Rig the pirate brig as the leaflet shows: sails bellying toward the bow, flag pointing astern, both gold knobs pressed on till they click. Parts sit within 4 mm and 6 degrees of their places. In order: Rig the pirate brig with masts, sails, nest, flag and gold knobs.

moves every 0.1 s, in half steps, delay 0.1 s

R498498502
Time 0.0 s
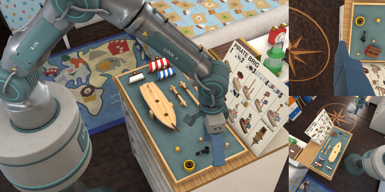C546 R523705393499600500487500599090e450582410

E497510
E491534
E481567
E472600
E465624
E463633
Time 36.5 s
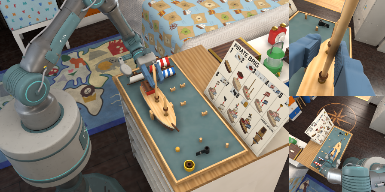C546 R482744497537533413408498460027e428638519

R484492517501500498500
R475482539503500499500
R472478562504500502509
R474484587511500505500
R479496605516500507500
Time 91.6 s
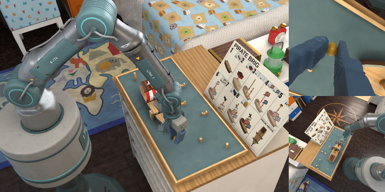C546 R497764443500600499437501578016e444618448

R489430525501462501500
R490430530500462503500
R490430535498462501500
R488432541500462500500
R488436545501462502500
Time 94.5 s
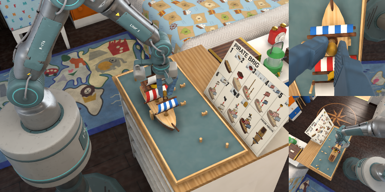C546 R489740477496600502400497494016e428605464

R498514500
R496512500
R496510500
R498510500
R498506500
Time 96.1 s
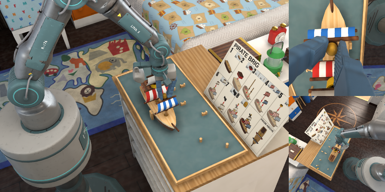C546 R489743478500600496400500494016e428606466

hold
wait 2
R498500498
R498502500
R500504500500500500512
hold
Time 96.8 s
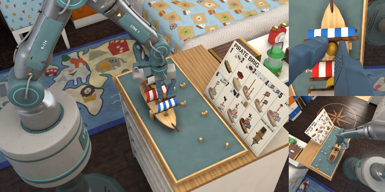C546 R489743478500600496400500494016e429606466

hold
hold
R496498498
hold
hold
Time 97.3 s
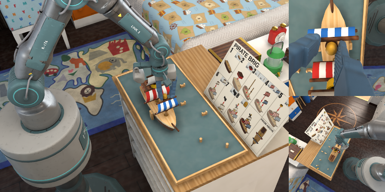C546 R489743478500600496400500494028e429606466

hold
R494490500
R492478500
R494452502
R500430508500498498500
R508420533500494500500
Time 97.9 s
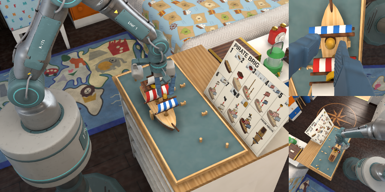C546 R488735479501600496400500493028e423602465

R518422557500490500500
R521438584500490500500
R518456598502490500500
R511472606502490502500
R505484608502490500500
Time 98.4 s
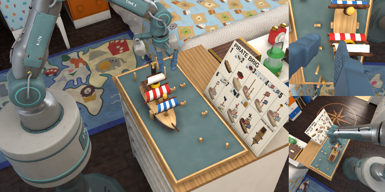C546 R493720501500600497401500485028e420601473

R501496609502490500500
R495504611502492500500
R491514608502492500500
R488522606504492499500
R485530603504492499500
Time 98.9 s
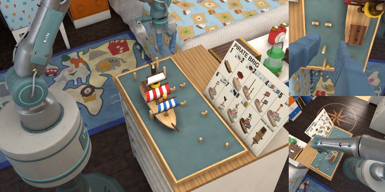C546 R492723530500600497403500477028e423609488

R482536601502492500500
R479544598502492500500
R477552593504492501500
R473558588504492499500
R469564581502492499500
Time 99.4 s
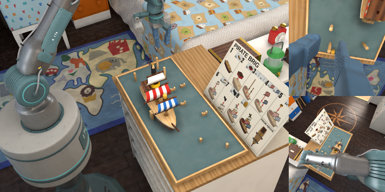C546 R487736556500600498405499470028e426620504

R468572574503492499500
R468580565504494501500
R467586552504494501500
R465592538503494499500
R466594522503494499500
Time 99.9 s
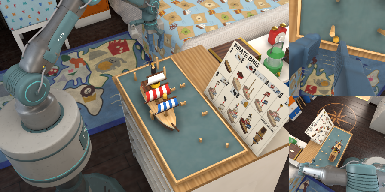C546 R478758573500600499407499464028e427635517

R472588506503494499500
R482564497
R490538494502496501500
R495514496502498501500
hold
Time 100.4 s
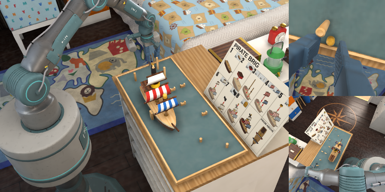C546 R474773574500600499408499460028e429643522

hold
R499498497
R499498497
hold
R500496496
hold
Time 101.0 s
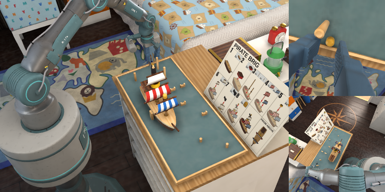C546 R474773574500600500408499460028e429643522

hold
hold
R498508499
R499520497
R499532497
R501536498
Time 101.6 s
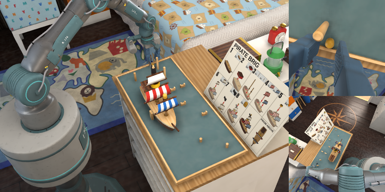C546 R474777573499600500408499460028e430646522

R500532500
R502520501
R501510498
R501506498
hold
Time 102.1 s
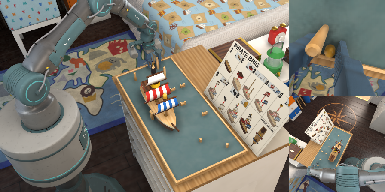C546 R475784574499600499408499460028e431650524

hold
R499496497500500500472
hold
hold
hold
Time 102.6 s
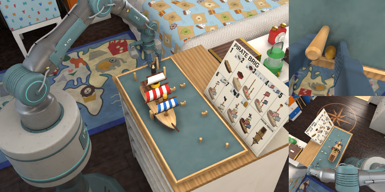C546 R475784574499600499408499460017e432651524

hold
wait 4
R498496499
hold
hold
hold
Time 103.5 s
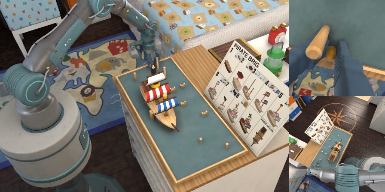C546 R475784574499600499408499460016e431651524

R496486498
R492470499
R480446496
R470428489
R465412474
R468406458
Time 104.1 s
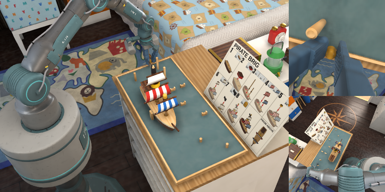C546 R471772573500600500408500460016e426637520

R478406447
R486408437
R494412430
R498414425
R503418423
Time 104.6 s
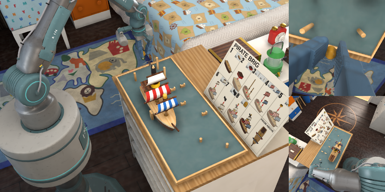C546 R466748557500600500408500460016e419616505

R508420421
R512422418497500501500
R513426414
R514428412
R518432409
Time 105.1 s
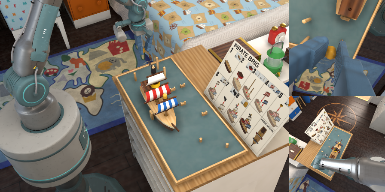C546 R469728537499600500408500460016e412602487

R520436408497500501500
R524440406
R524446404
R525452402
R527468403
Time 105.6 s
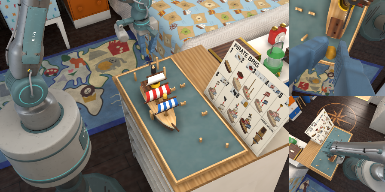C546 R475713513499600500408499460016e406595472

R526482411
R520500434
R510510461
R503510484
R500502496
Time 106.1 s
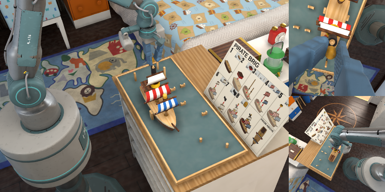C546 R480712496499600500408499460016e407594467

hold
hold
R498506499502500501500
R498514499503500503500
R498518499
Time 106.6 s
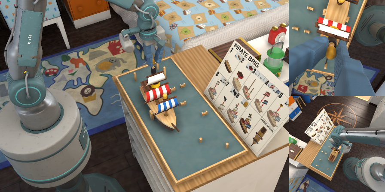C546 R480713496498600500408498460016e409595468

R496518498
R496516498
R496514498
R498512499
R498510499
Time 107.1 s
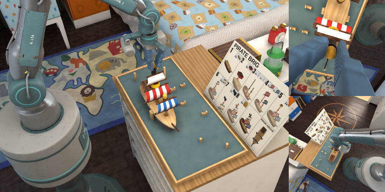C546 R480718496497600500408498460016e411596469

R498506499
R498508499
hold
hold
R496506498498500499500
R497502501496500498500
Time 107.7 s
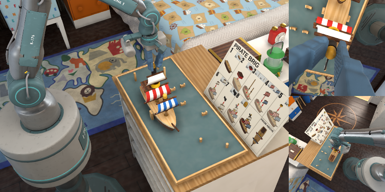C546 R480718496498600500408498460016e411596469

R497500503494500499500
R498496504492500499500
R498494504
R497492501494500498500
R498492499
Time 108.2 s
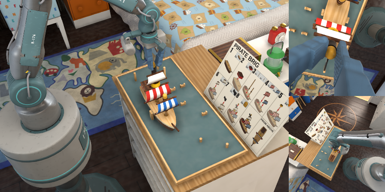C546 R480718497498600495408496460016e411596470

R498494499
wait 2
R498500499
hold
R498502499
R498502499500500500513
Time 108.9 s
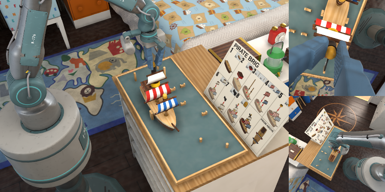C546 R480718498499600494408496460016e411596471

hold
hold
hold
hold
hold
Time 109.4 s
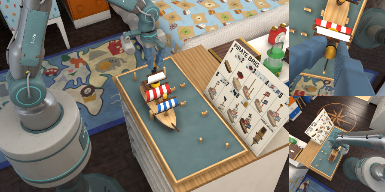C546 R480718498498600494408496460029e411596471

R497496497
R495488496
R493478497
R493456497
R494436498
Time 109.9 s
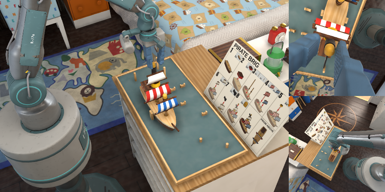C546 R479714497498600494408496460029e409595470

R497424497
R499426497
R499440497
R498460499500500500500
R498480499
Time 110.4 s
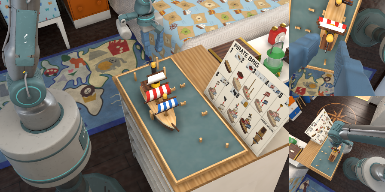C546 R479698497499600495408497460029e401592466

hold
hold
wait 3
R496500498
hold
hold
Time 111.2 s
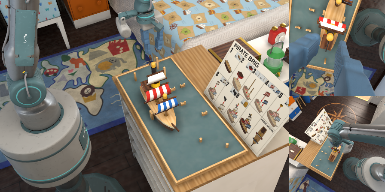C546 R479697497499600495408497460029e401592466

hold
hold
hold
hold
hold
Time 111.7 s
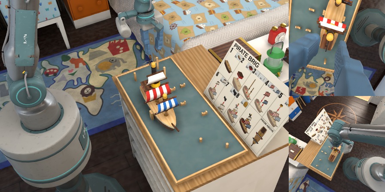C546 R479697497499600495408497460029e401592466

hold
hold
hold
hold
hold
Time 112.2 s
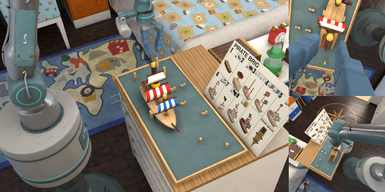C546 R479697497499600495408497460029e401592466

done
